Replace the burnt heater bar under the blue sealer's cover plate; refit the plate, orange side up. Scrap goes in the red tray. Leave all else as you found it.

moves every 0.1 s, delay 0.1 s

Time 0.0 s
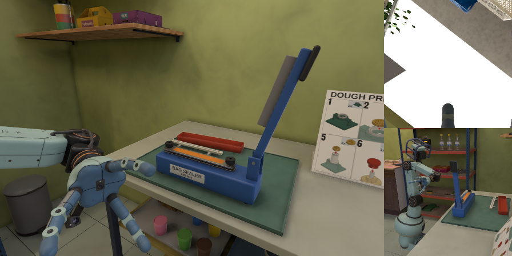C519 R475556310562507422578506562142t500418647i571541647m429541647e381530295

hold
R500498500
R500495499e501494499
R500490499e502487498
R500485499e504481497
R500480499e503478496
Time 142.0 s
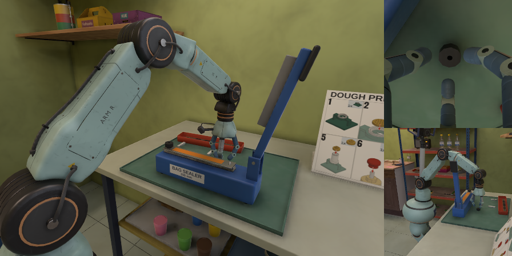C519 R530593430499600497525503597042t500470647i525514647m475515647e474495376

R500502500500460501500
R500501500500474501500
hold
hold
R500500500500500500500
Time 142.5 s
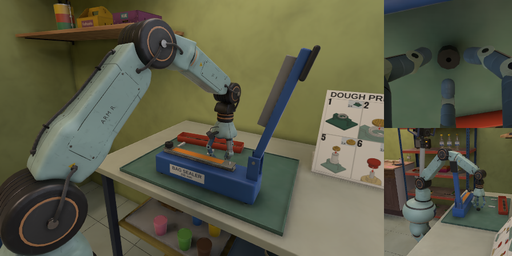C519 R530594430499600496469503595042t500470647i525514647m475515647e474495376

hold
R500501500i499499499m502499499
R500504500t500504499i494497498m506496498
R500507500t500501500i499500500m501499500
R500510500t500503499i496498499m504498499
R500511501t500500501i502501501m498501501
R501510501
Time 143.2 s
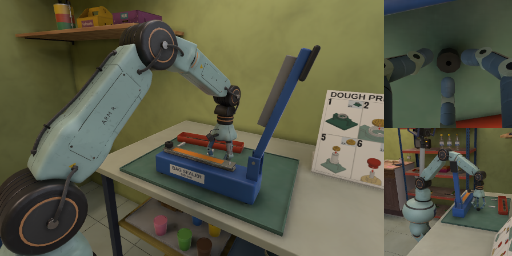C519 R530597430499600496469503595036t500473646i522513646m478513646e475496377

R501508501
R500505500
hold
hold
Rt500506500i496497500m505497500
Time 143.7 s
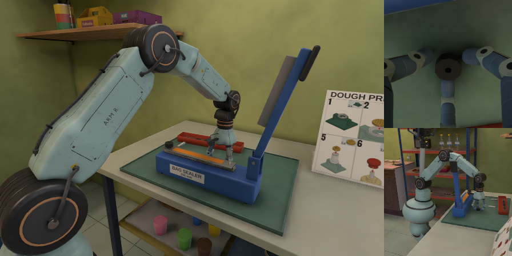C519 R530600431499600496469503595038t500473647i524514647m476513647e476497378

hold
Rt500506500i495497500m505497500
Rt500504500i495498500m504498500
Rt500503498i497498498m504498498
Rt500506497i493496496m508496496
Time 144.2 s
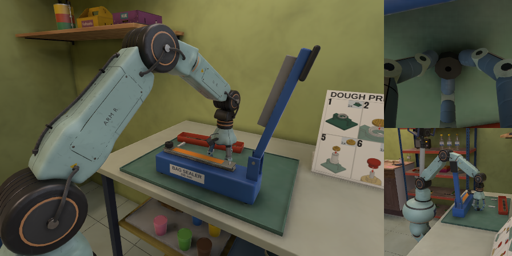C519 R530600431499600496469503595028t500479647i519511647m481511647e476497378

Rt500509496i489494495m512493494
Ri490494495
Rm510494495
hold
hold
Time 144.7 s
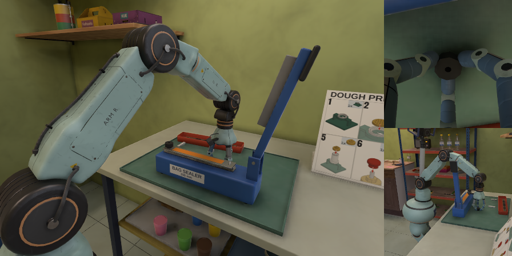C519 R530600431499600496469503595025t500480646i518511646m482511646e476497378

R500492500500496500500
R500482500500491500500
R500472500501486500500
R500465499501483500500
R500463499500482500500
R499464499500481500500
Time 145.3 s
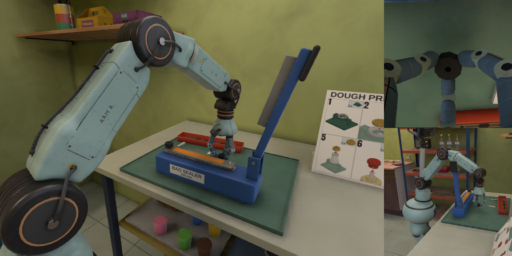C519 R530589431500600497452502588025t500480646i519511646m482510646e473494375

R498469495500481500500
R498472491500482500500
R496478485500482500500
R494484480500481500500
R492489475500481500500
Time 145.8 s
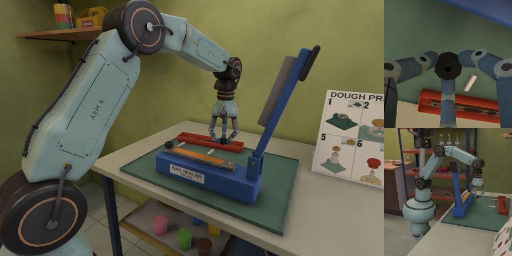C519 R529572427501600497424502565025t500480646i519511646m482510646e468487369

R491494471499482500500
R490498466499481500500
R490500466500481500500i491494496m509493495
R492501467500481500500
R496502471499481500500
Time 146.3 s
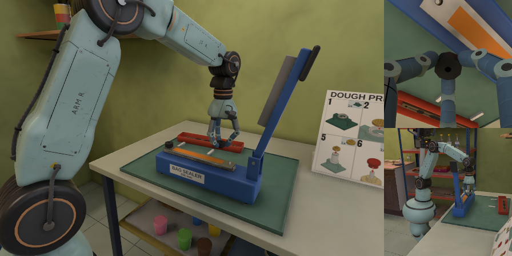C519 R525569410502600498406503534025t500480646i519511646m482510646e460479358

R506504476499482500500
R514506479499482500500
R516505485499485500500
R514504490499488500500
R508502495500493500500
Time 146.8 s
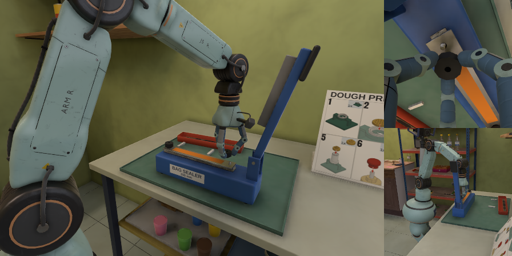C519 R529571397503600498400503501025t500479647i519510646m482510646e459477353

hold
hold
hold
hold
R500503500
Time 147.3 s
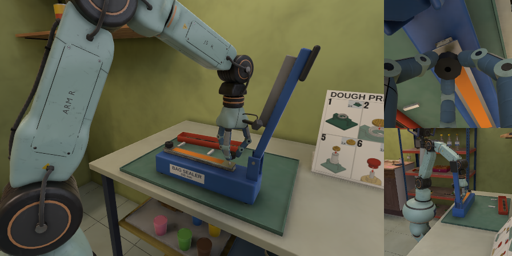C519 R531572396503600498400503494025t500479647i519510646m482510646e460478353

R500506501
R500507501
R500507500
R500507500
R500506500
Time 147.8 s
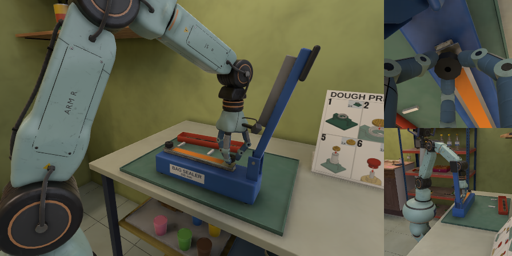C519 R531575396503600498400503495025t500479647i519510646m482510646e461478354

hold
Rt500509496i492493496
hold
hold
R500501500500523499500
R500500500501546499500
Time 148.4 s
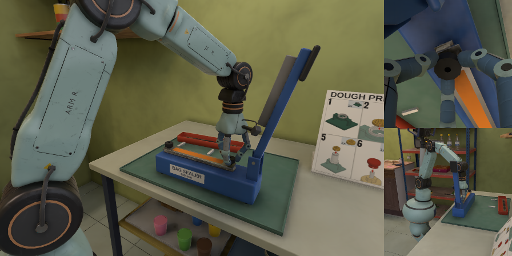C519 R531576396503600498400503499025t500479646i518510646m482510646e461478354

R500500499502555499500
R500500499502554499500
R500500499502554499500
R500500499502554499500
R500500499502555499500
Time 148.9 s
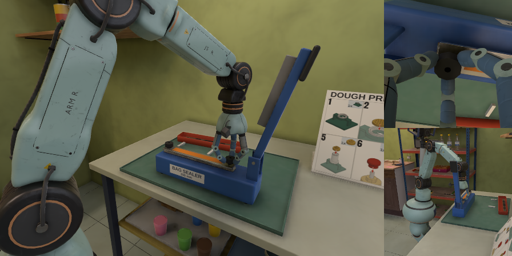C519 R531576396503600498446503584025t500479646i518510646m482510646e461478354

R499500499502555499500
R499500499502555499500
R499500500502555499500
R499500500502555499500
R499500500502556499500
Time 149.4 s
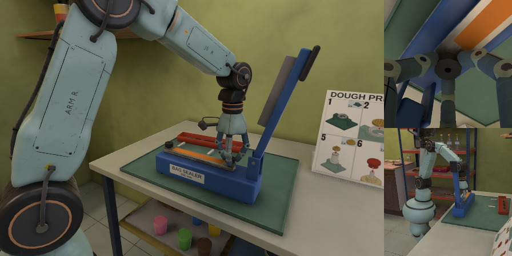C519 R531576396504600498545500589025t500480646i518510646m482511646e461478354

R499500500502554499500m510492495
R500500500502554499500
R500500500502554499500
R499500500502555499500
R499500500502554499500
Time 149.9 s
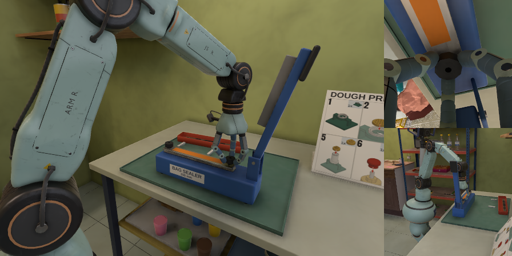C519 R531576396503600498600497507025t500480646i519510646m482511646e461478354

R500500500502554499500
R500500500501554499500
R500500500501556499500
R500500500502555499500
R500500500502555499500
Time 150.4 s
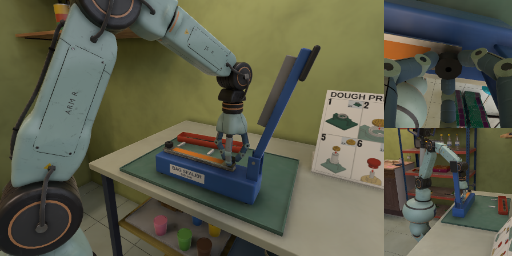C519 R531576396503600498556497417025t500480646i519510646m482511646e461479354

R500500500501554499500
R500500500501554498500
R500500500501555498500
R500500500502551499500
R501500500501531499500i490494495m508491495
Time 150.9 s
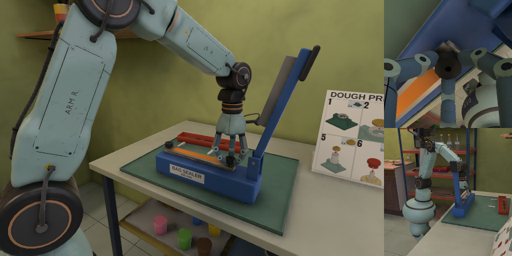C519 R530576396503600498459499409025t500479646i519510646m483510646e461478354

R501500500500511500500
R500500500500502500500
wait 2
Rt500507497i493495497m507494496
Rt500502499i498498499m502498499
Rt500499500i501501500m499501500
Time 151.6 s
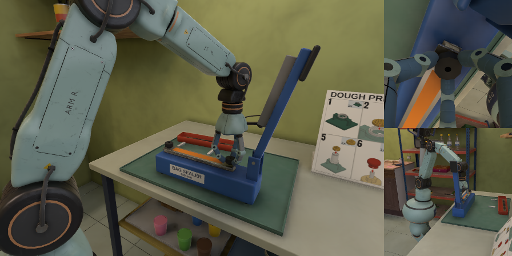C519 R530576396503600498443500418027t500479646i519510646m482510646e461478354

Rt500497500i503502500m497501500
Rt500496500i504502500m496502500
hold
Rt500497500m497502500
Ri501501500
R500500500500496500500
R500499500498477500500t500499500
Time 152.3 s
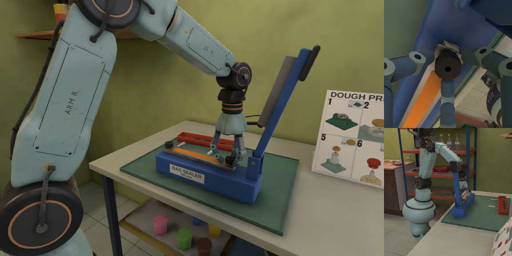C519 R530576396503600498443500418037t500473646i523513646m477513646e461478354

R500498500497457499500
R500498500496448499500
R499498500496445500500
R500499500496445501500
R500499500496446502500
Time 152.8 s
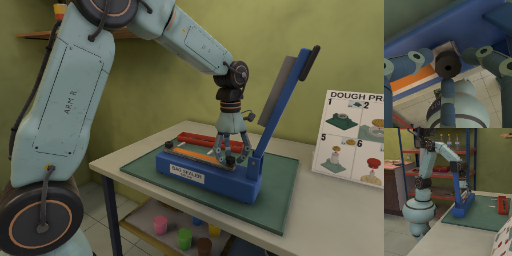C519 R530576396506600496514495401038t500473646i524513646m476513646e460478354

R500500500496447502500
R500500500496446502500
R500500500497446502500
R500500500497447503500
R500500500496447503500
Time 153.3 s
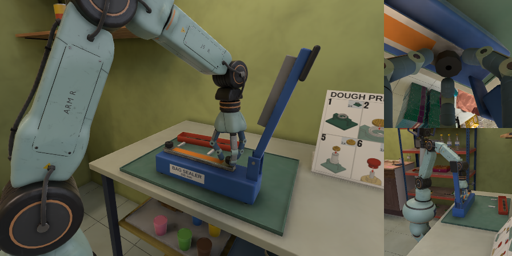C519 R530575396507600496592492462038t500473646i524513646m476513646e459478354

R500500500496445502500
R500500500496445502500
R500500500496446502500
R500500501496445502500
R500500500496445503500
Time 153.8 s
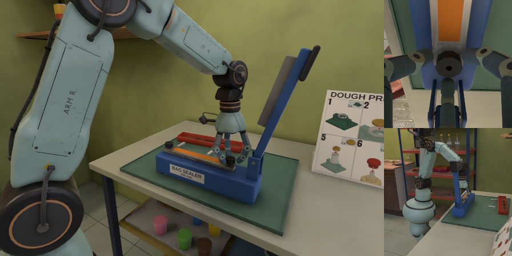C519 R530575396507600496581497559038t500473646i524513646m476513646e460478354

R500500500496445503500
R500500500496445502500
R500500500497446502500
R500499500496447503500
R500500500496446502500
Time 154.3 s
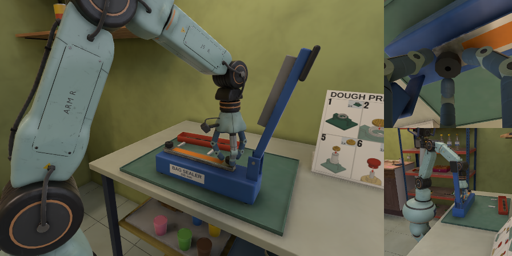C519 R530575396507600496489505599038t500473646i524513646m476513646e459478354

R500500500497445502500
R500501500497445503500
R501501500498447504500t500504500i496498500m504498500
R501502500499446504500
R500502499499448503500t500504500m504498500
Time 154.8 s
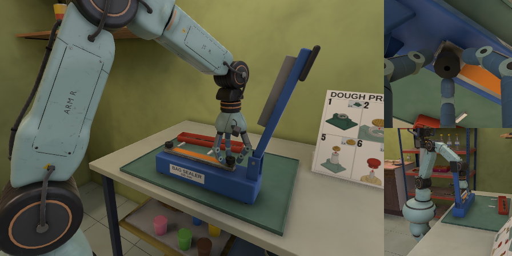C519 R531576396505600497410506543037t500473646i523513646m477513646e460478354

R500502499499469502500t500504500i496498500m504498500
R500501500500489501500t500504500i496498500m504498500
Rt500501499i498499499m503499499
Rt500504498i495497497m507497497
Rt500505497i493496496m509496496
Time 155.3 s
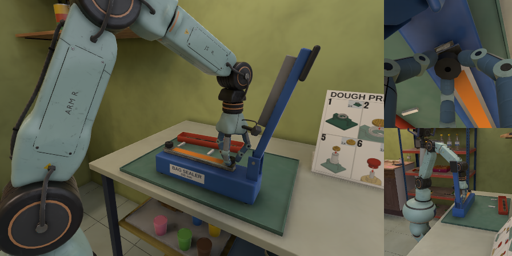C519 R531576396503600498400503495028t500478646i519511646m480510647e461478354

Rt500505498m508497496
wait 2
R500499500500523499500
R500499500501546499500
R500500500502553499500
R500500499502555499500t500506498i491497497m508495497
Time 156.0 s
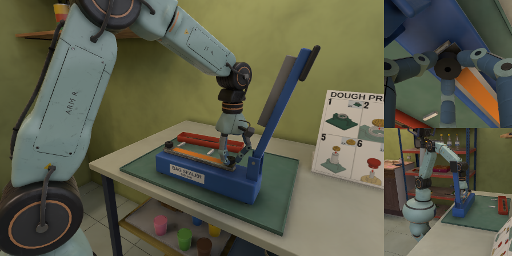C519 R531576396503600498404504528026t500479646i518510646m482511646e461478354

R500499499502554499500t500507497i490496496m509494496
R500500500502555499500m510493495
R499500500502554499500
R499499500502555499500
R500500500502555499500m511494495
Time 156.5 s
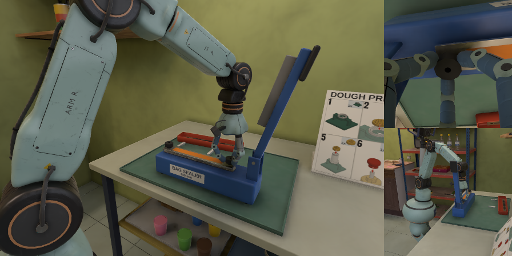C519 R531576396504600498475503597026t500479645i518510646m481510646e461478354

R500500500502554499500
R500499500502555499500
R500499500502554500500
R500500500502554499500
R500500500502555499500
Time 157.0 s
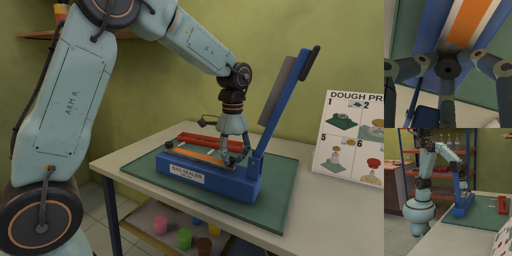C519 R531576396503600498570499571026t500479645i518510646m481510646e461479354

R499499500502554499500
R500499500501555499500
R500500500501554499500
R500500500502554499500
R500499500502555498500
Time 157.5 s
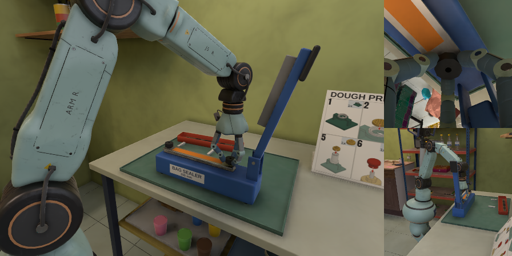C519 R531577396503600498597497476026t500479645i518510646m482510646e461479354

R500499500501556498500t500506498i489496495m510493495
R500500500502555499500
R500500500502554499500
R500499500501554499500
R500500500501553499500
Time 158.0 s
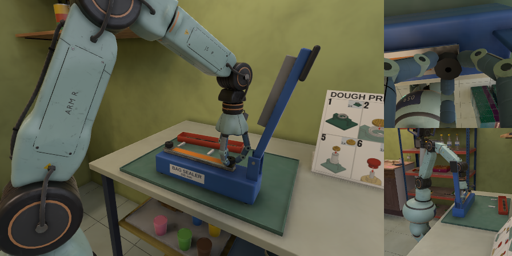C519 R531577396503600498528498404026t500479645i518510646m481510646e461478354

R500500500502554499500
R500499500502551499500
R500499500501531499500
R500499500500511499500
Rt500505498i491497496m509495496
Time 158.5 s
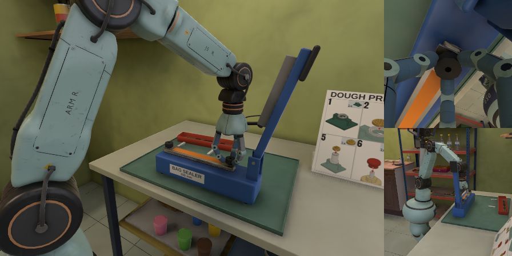C519 R531577396503600499444501417026t500479646i518510646m481510646e461478354

Rt500503499i493498497m507496497
Ri494498498m505497498
Rt500501499i498499499m502499499
Rt500499500i501500500m499500500
Rt500497500i503501500m497501500
Rt500496500i503502500m497502500
Rt500497500
Ri502502500m498502500
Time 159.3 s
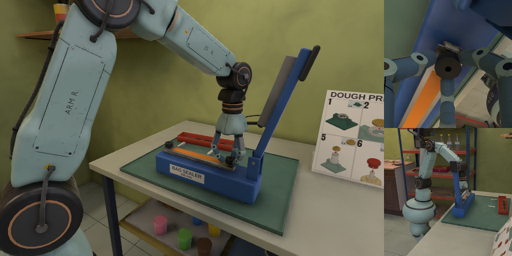C519 R531576396504600498443501418032t500476646i521511646m479511646e461478354

Rt500499500i502501500
R500501500500497500500m499501500
R500500500498477500500t500499500i501501500
R499498500496457500500
R499498500496447499500t500499501
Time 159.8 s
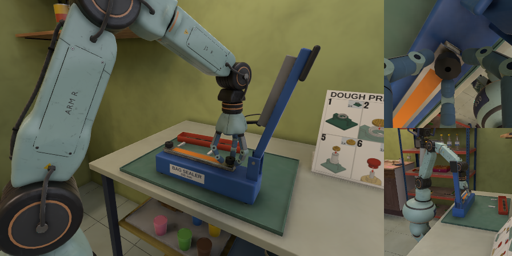C519 R531576396504600497464499407037t500474646i523513646m477513646e461478354

R500498500496447499500
R500499500496445501500
R500500500496446502500
R500500500496446502500
R500499500496445502500
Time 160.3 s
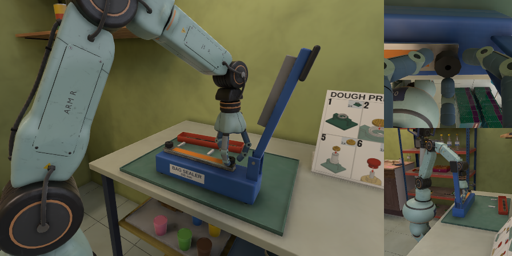C519 R531576396507600496560492421038t500473647i523514646m477513646e460478354

R500500500496445503500
R500500500496446503500
R500500500497446503500
R500500500497445502500
R500500500496445502500
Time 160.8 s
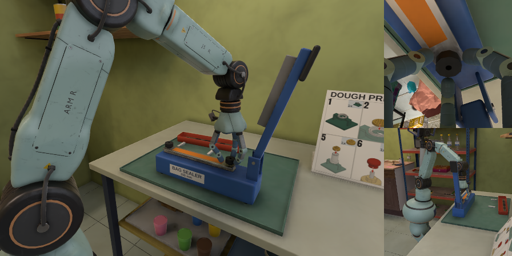C519 R531576396507600496599494512038t500473647i523514646m477513646e460478354

R500500500496445502500
R500500501496446503500
R500500500496446503500
R500500500496446502500
R500500500496446502500
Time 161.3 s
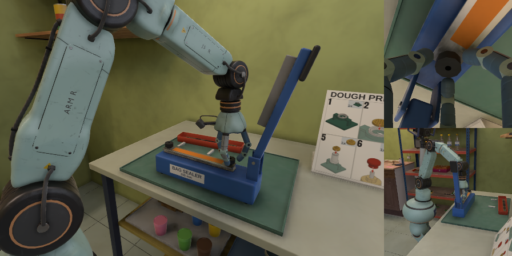C519 R531576396507600496541501591038t500473647i523514646m477513646e460478354

R500500500496445502500
R500500500496445502500
R500500500496445503500
R500500500497445503500
R500501500498446503500
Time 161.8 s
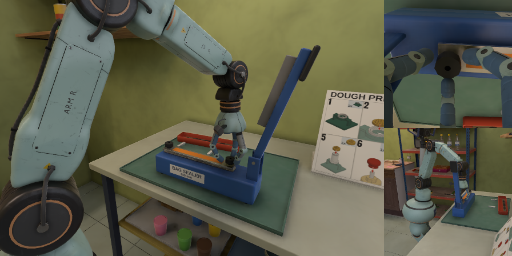C519 R531576396507600496442507581038t500473647i523514646m477513646e460478354

R500501500498446503500t500505500i496498500m504498500
R501502500498446504500
R501502499499448504500t500506500i496498500m504498500
R500502499500468502500t500505500i496498500m504498500
R500501500500488500500t500500499i496498500m504498500
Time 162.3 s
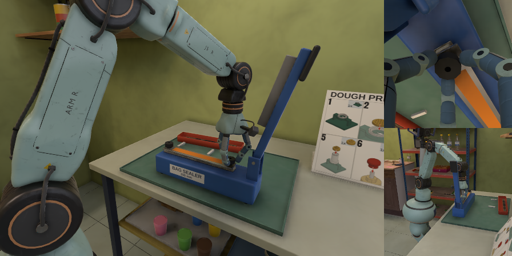C519 R531576396503600498400503499029t500478647i520512646m480511646e461478354

R499500501t500503499i498498499m504498499
Rt500507497i494496497m508496496
Rt500510496i492495495m509495495
Rt500508497i494497497m507497497
Ri494497497
hold
R499500500500513500500t500508497i492496497m508495496
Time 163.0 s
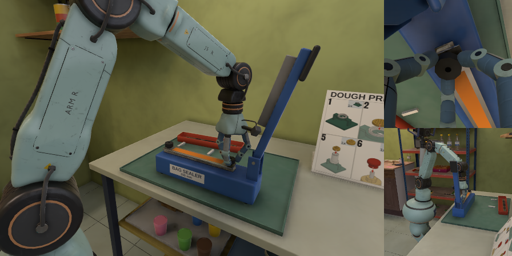C519 R531576396504600498400503494026t500479646i518510646m482510646e461478354

R499500500501535500500t500509497i491495496m510495496
R499500500502549499500t500510496i490496495m510494495
R500500500502553499500
R499500500502554499500i490496496
R499500500502554499500m509493495
